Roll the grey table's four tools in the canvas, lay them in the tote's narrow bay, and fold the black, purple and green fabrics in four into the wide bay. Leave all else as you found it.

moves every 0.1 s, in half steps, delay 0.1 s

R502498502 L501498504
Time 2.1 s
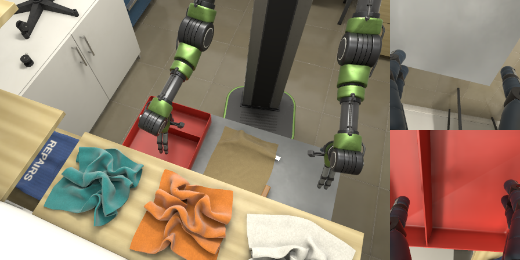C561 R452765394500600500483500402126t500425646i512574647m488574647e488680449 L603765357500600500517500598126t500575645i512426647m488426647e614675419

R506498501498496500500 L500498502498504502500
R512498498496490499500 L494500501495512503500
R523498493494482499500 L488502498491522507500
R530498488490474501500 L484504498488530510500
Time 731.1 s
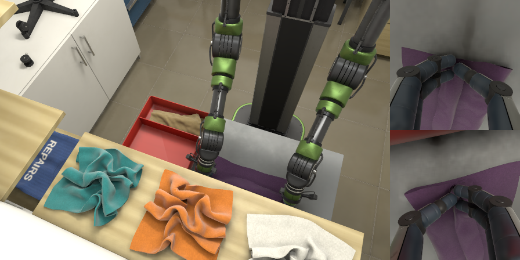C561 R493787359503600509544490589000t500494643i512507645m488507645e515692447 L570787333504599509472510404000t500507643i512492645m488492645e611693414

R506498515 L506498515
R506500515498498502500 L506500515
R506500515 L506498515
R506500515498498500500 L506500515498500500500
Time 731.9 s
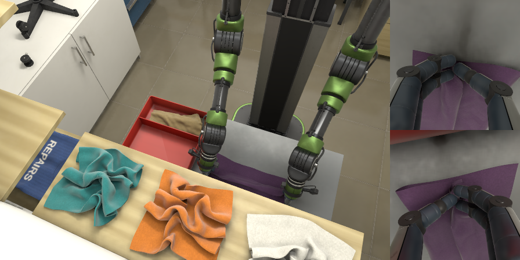C561 R495787364503600507543493590000t500494643i512507645m488507645e516694453 L572787338503600507471508405000t500507643i512492645m488492645e614695419

L503498505
Ri500497499m500496498
hold
hold
R500498502
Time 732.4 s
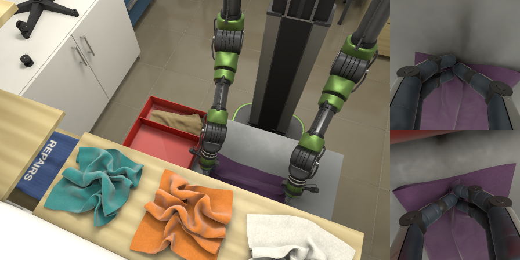C561 R496787365503600507543493590000t500495644i512507645m488507645e516694455 L572787339502600507471508405000t500507643i512492645m488492645e615695421

R500492500498500502500 L500494500498498500500
R498484498498502502500 L499484494496496499500
R499470492496506501500 L496472487496494501500
R498458488493510503500i500496499 L493460481494492501500
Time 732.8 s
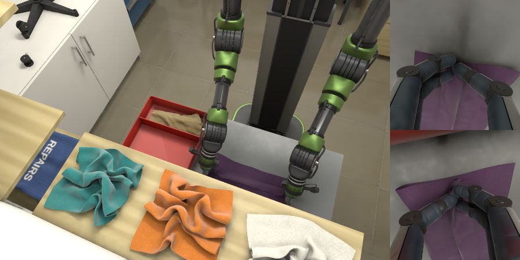C561 R495786365502600506543494590000t500495644i512507645m488507645e517694455 L572786338502600506472506404000t500507643i512492645m488492645e615695421

R496450483492512503500 L493452477493490503500
R496448483491510505500 L492448475492490503500
R497448481491508505500t500504498m500495499 L494448475490490502500
R497448481489506504500 L491448476490492502500
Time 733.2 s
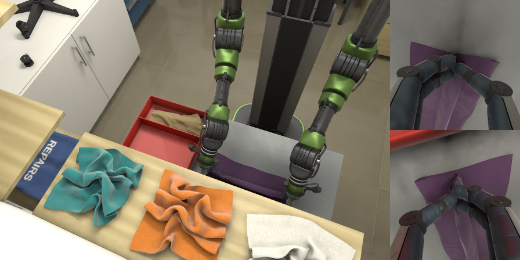C561 R495777362500600501549499587000t500495644i512507645m488507645e517695458 L570778334500600502478502403000t500507643i512492645m488492645e615695421

R495448481487506504500 L493448479487496504500
R493448481487504504500t500505498m500495498 L493448479487498504500
R491448480485502506500 L493448479485498506500
R493450481485500506500 L493446479485498506500
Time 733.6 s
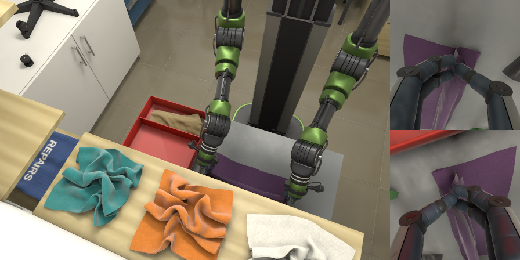C561 R493768358497600493552507585000t500494644i512506645m488506646e518695460 L569769329498600494480494402000t500507643i512492645m488492645e616695423

R493450481485500506500 L493446479485500506500
R493450479485500506500 L493446479485500506500
R493448479485500506500 L493446481485500506500
R494448483485500506500 L492446483485500506500
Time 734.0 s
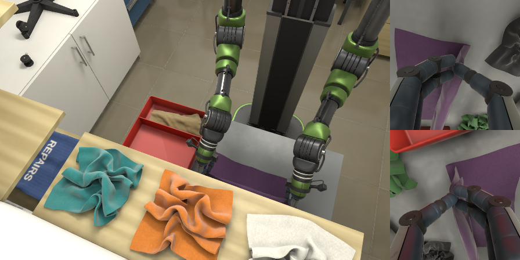C561 R492759354493599484551517584000t500494644i512506645m488506646e518695462 L567759325494599485481484403000t500507643i512492645m488492645e617696424

R496446487487500504500 L494444485487500504500
R497446492487500504500 L496444489487500504500
R497444493489500504500 L497442492489500504500
R498444498489500504500 L498442498489500504500
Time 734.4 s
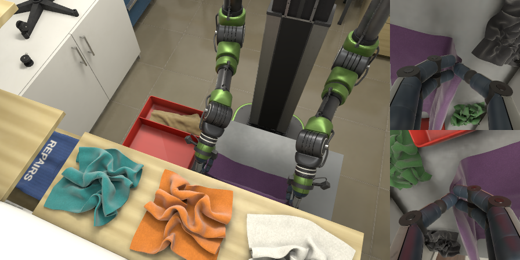C561 R491750351491597476551525582000t500494644i512506645m488506646e518696464 L566749322491597477482476405000t500507643i512492645m488492645e618696426

R500444500492500503500 L500440500490500502500
R502444502492500503500 L502442502492500503500
R502444502492500503500 L502440502492500503500
R501444504491500505500 L502440502492500503500
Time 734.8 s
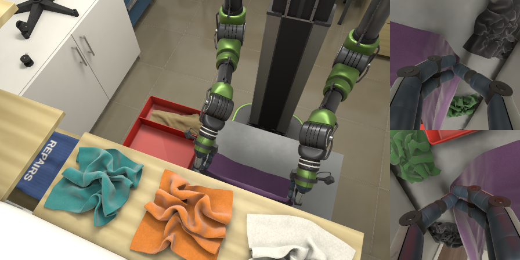C561 R491740350489595471550531581000t500494644i512506645m488506646e519696466 L566739322489595472483470406000t500507643i512492645m488492645e619696428

R502442502492500503500 L500440502492500503500
R502442502492500503500 L500442502492500503500
R500444502493500503500 L500442502493500503500
R500444502493500503500 L502442502493500503500
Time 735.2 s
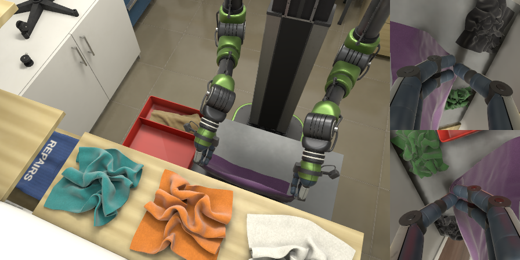C561 R491730350487593466550536579000t500494644i512506645m488506646e519696468 L566729321487593467483465408000t500507643i512492645m488492645e620696429

R500444502 L502440502
R501444504496500501500 L502440502496500501500
R502442502496500501500 L500440502496500501500
R502442502496500501500 L500440502496500501500
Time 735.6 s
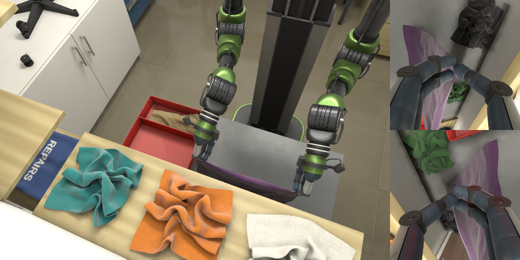C561 R491720351485592463549539578000t500494644i512506645m488506646e519696468 L566718321486592464484462409000t500507643i512492645m488492645e620696429

R502442502496500501500 L500440502496500501500
R502444502 L502440502496500501500
R502450502498500502500 L502446502
R500458502498500502500 L502458502
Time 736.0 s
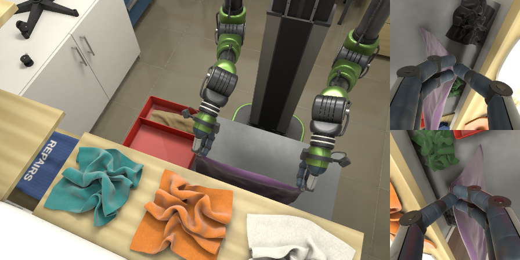C561 R491710350485591461549541577000t500494644i512506645m488506646e519696467 L566708321485591462484460410000t500507643i512492645m488492645e619696428

R500472502 L502472502498500500500
hold
hold
hold
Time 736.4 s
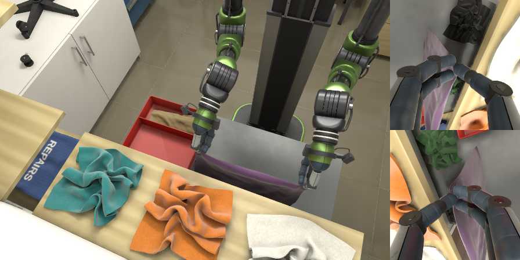C561 R491706350484591461548542577000t500494644i512506645m488506646e519696465 L566703321485591461484459410000t500507643i512492645m488492645e618696426

hold
hold
hold
B496501500
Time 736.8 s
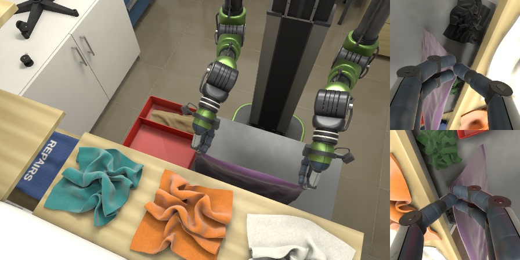C561 R491706350484591461548542577000t500494644i512506645m488506646e519696465 L566703321485591461484459410000t500507643i512492645m488492645e618696426

B486502499
B476502498
B474502498
B484502499
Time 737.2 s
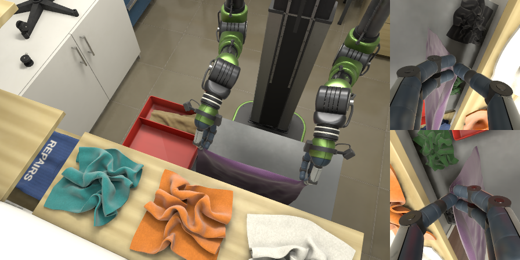C561 R493707356484591461549541577000t500494644i512506645m488506646e521696470 L568704326485591461484459410000t500507643i512492645m488492645e620696431

R501498504 L499498504
hold
hold
hold
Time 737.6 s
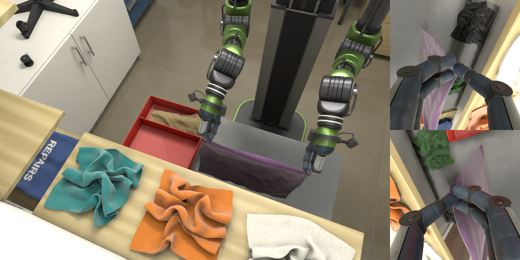C561 R495706360484590461549542577000t500494644i512506645m488506646e523696474 L570703331485591461484458411000t500507643i512492645m488492645e622696435

hold
hold
hold
hold
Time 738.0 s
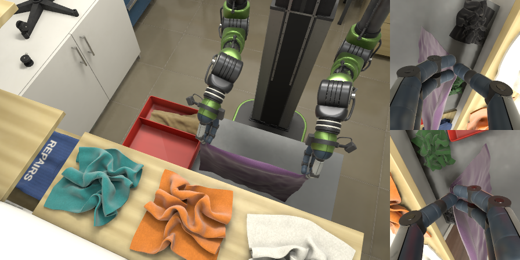C561 R494706359484591461549542577000t500494644i512506645m488506646e523696474 L569703330485591461484459410000t500507643i512492645m488492645e622696435

hold
hold
hold
hold
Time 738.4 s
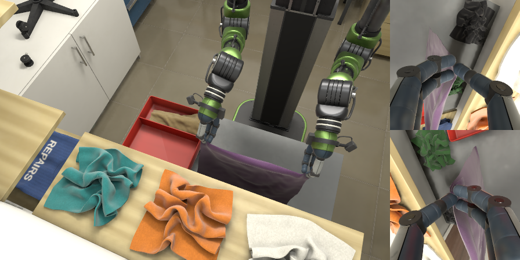C561 R494706359484591461549542577000t500494644i512506645m488506646e523696474 L569703329485591461484459410000t500507643i512492645m488492645e622696434

hold
hold
hold
hold
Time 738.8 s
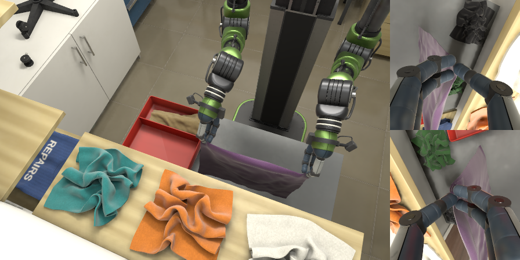C561 R495706359484591461549542577000t500494644i512506645m488506646e523696474 L570703330485591461484459411000t500507643i512492645m488492645e622696435

hold
hold
hold
hold
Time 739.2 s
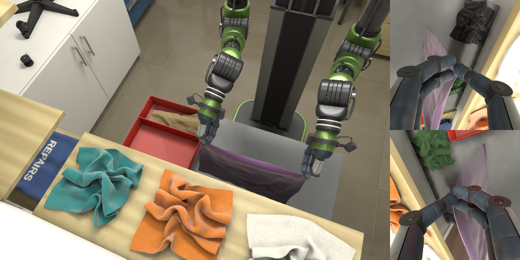C561 R494706359484591461549542577000t500494644i512506645m488506646e523696474 L569703329485591461484459410000t500507643i512492645m488492645e622696434

hold
hold
hold
hold
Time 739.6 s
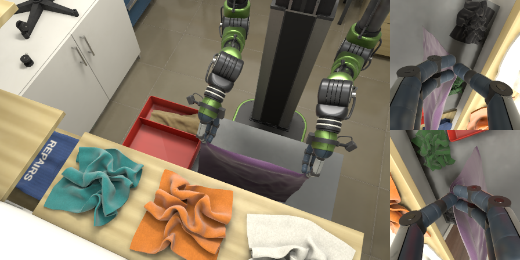C561 R495706359484591461549542577000t500494644i512506645m488506646e523696474 L570703330485591461484459410000t500507643i512492645m488492645e622696434

hold
hold
hold
hold
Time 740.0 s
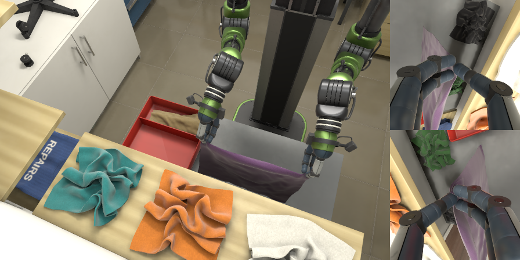C561 R494706359484591461549542577000t500494644i512506645m488506646e523696474 L569703330485591461484459410000t500507643i512492645m488492645e622696434

hold
hold
hold
hold
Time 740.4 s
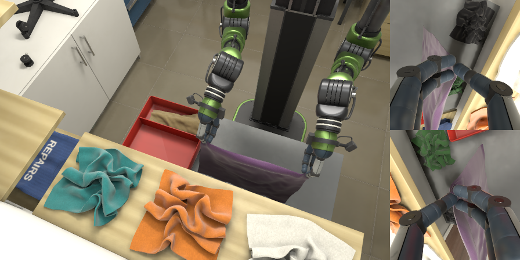C561 R495706359484591461549542577000t500494644i512506645m488506646e523696474 L569703330485591461484459410000t500507643i512492645m488492645e622696434

hold
hold
hold
hold
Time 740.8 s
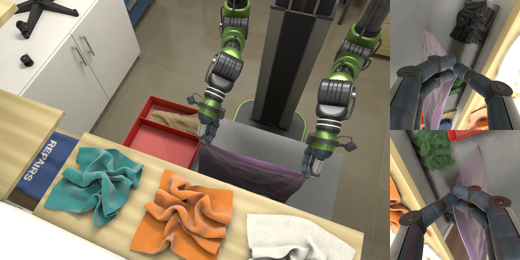C561 R495706359484591461549542577000t500494644i512506645m488506646e523696474 L569703330485591461484459410000t500507643i512492645m488492645e622696434

hold
hold
hold
hold
R501508506 L501508506
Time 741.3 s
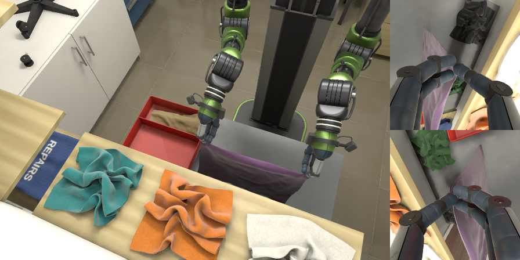C561 R495706359484591461549542577000t500494644i512506645m488506646e523696474 L569703330485591461484459410000t500507643i512492645m488492645e622696434

R502518510502500498500 L504518513502500500500
R506530517 L505530519504500499500
R507538521504498499500 L506536525504500499500
R508542525506498499500 L508540527504500499500
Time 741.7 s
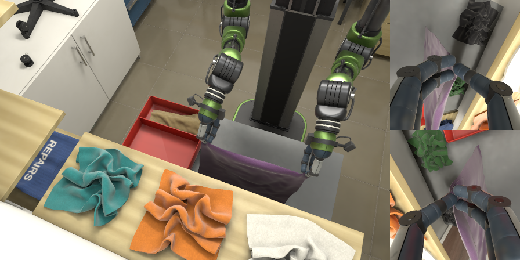C561 R495710361485591462549541577000t500494644i512506645m488506646e523696475 L570707332485591462483460410000t500507643i512492645m488492645e623696436

R508542529507498497500 L509542532504498499500
R509540532507500497500 L511542532507498497500
R511538532507500497500 L511538534507500497500
R513538534507500497500 L513536534507500497500
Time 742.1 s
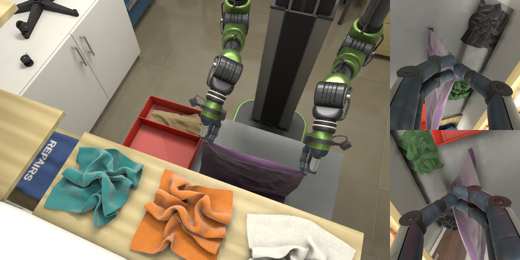C561 R497717366486593465549537579000t500494644i512506645m488506646e524696481 L572715337487593465484463408000t500507643i512492645m488492645e626696441

R513536534507500497500 L513536536507500497500
R513534536507500497500 L515536537507500497500
R513532536506500499500 L515536537507502497500
R515534539506498499500 L515534539508502499500
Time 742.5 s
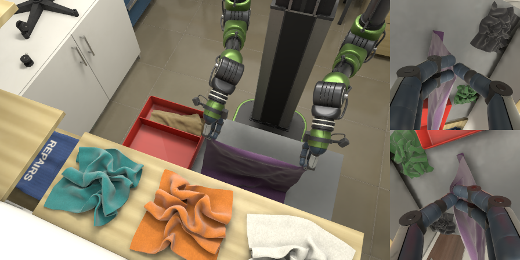C561 R499724372488594469550532580000t500494644i512506645m488506646e525696486 L574721343489594469483467407000t500507643i512492645m488492645e629696446

R515534539506498499500 L513534538508502499500
R515534539507498497500 L513534538507500497500
R515532537507500497500 L513534538507500497500
R515532537508500497500 L515534539507502497500
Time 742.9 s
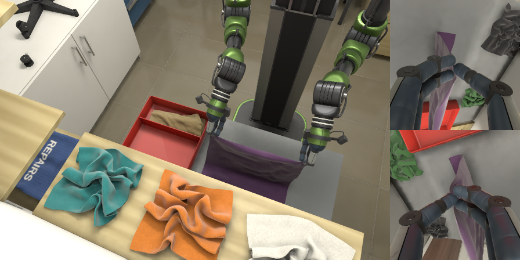C561 R501730378489596473549529582000t500494644i512506645m488506646e526696492 L576728349490596473481472406000t500507643i512492645m488492645e632696451

R513532536508498497500 L515534537507502497500
R513534538507498497500 L515536537507502497500
R515534539507498497500 L515534537507500497500
R515534539506500499500 L515534539507500497500
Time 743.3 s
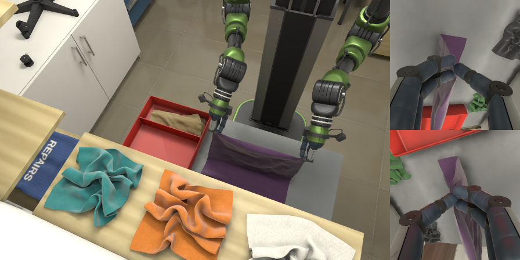C561 R504736384491597477549524584000t500494644i512506645m488506646e526695497 L579734356491597477480476405000t500507643i512492645m488492645e636695455

R515532539506500499500 L515534539507502497500
R515532537507498497500 L513536538508502497500
R515532539507498497500 L513536538
R513534538508498497500 L513534538506500499500
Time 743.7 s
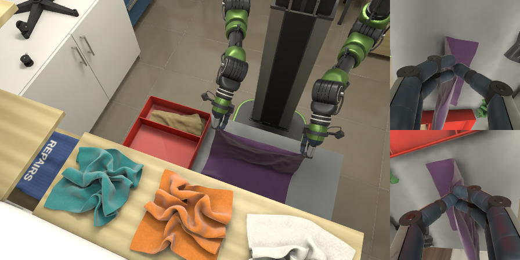C561 R506742391493598481549520585000t500494644i512506645m488506646e526695502 L582740362493598481479480404000t500507643i512492645m488492645e639694459

R513534538 L515534539507502497500
R513534538507500497500 L515534539508502497500
R515532537507500497500 L515534539508502497500
R515532537508498497500 L515534537508500497500
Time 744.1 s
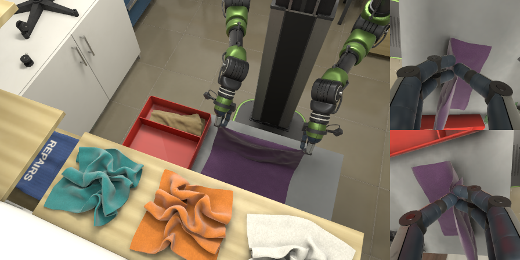C561 R509749398494599485549516586000t500494644i512506645m488506646e526694507 L584747369495599486478485404000t500507643i512492645m488492645e642693463

R515534537510498498500 L515534537508500497500
R513534536510498498500 L515536537511502496500
R513534538511498496500 L513534536511502496500
R513532538511498496500 L513534536511502496500
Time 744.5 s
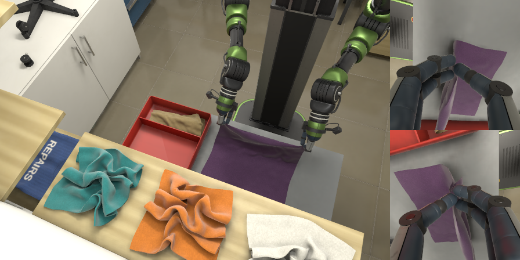C561 R511755404496600491548510587000t500494644i512506645m488506646e526693510 L587753375497600491477491403000t500507643i512492645m488492645e644692466

R515532537511498496500 L513534538511502496500
R515532537511498496500 L515534539511502496500
R515532537513498496500 L515534537511502496500
R513532538513500496500 L515536537513500496500
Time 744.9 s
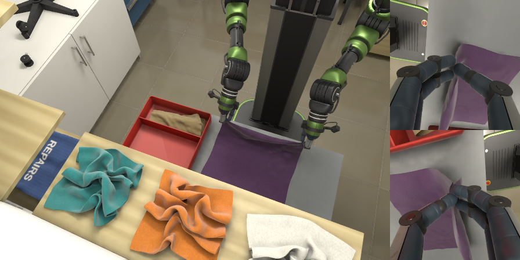C561 R514761410499600497547503588000t500494644i512506645m488506646e526692512 L589759382500600498476498403000t500507643i512492645m488492645e646691467

R513532538513500496500 L513536536513500496500
R513532536511498496500 L513536536513502496500
R515532537511498496500 L513534536511502496500
R515534537511498496500 L513534536510502498500
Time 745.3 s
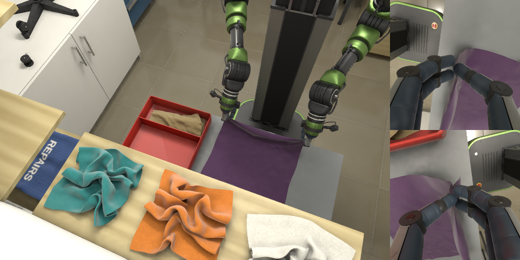C561 R516766417502600505546495588000t500494644i512506645m488506646e525691514 L592766388502600506475506403000t500507643i512492645m488492645e647691468

R515534539511498496500 L515534537510502498500
R513534538511498496500 L513534536511502496500
R513532536513500496500 L513534536511500496500
R512524530511500496500 L510528530511500496500
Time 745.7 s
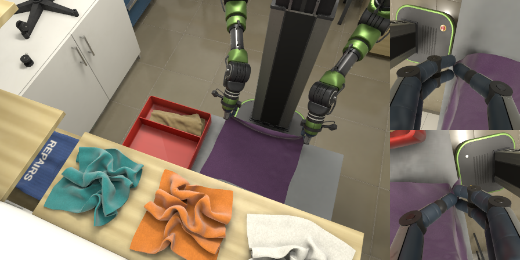C561 R519773424504599512545488588000t500494644i512506645m488506646e525691516 L594772395505599512474513404000t500507643i512492645m488492645e648690469

R509518522508500497500 L509522522
R504510513 L504512513504500499500
hold
hold
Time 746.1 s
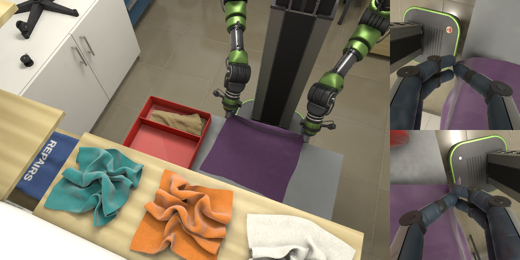C561 R520776427506598516545483588000t500494644i512506645m488506646e524691516 L595776398506599516475517405000t500507643i512492645m488492645e649690469

hold
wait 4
R502502500 L502504500
R502508500498500500500 L502508500
R502514502 L500514500498502502500
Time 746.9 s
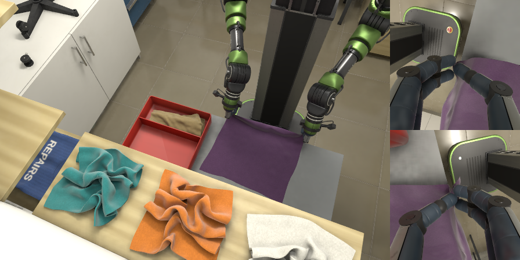C561 R521776428506598516545483588000t500494644i512506645m488506646e524691516 L596776399507598516475517405000t500507643i512492645m488492645e649690469

R500518502496498501500 L500516502
R500518502 L500518502496502501500
R500520500496498501500 L500520502496502501500
R500520500496498501500 L500520500495502503500
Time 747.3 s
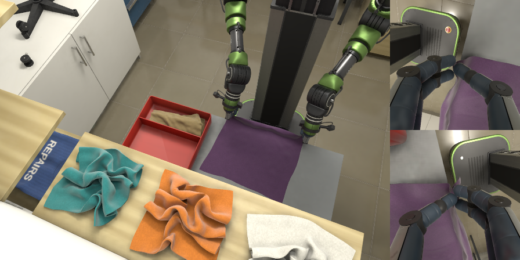C561 R521779428505599515544485588000t500494644i512506645m488506646e524691516 L596779399506599514474516405000t500507643i512492645m488492645e649690469

R500520498494496501500 L500520498495502503500
R498520498494496501500 L501520496493504503500
R499518496492496503500 L499520496492504503500
R497518493492496503500 L497518493491504505500
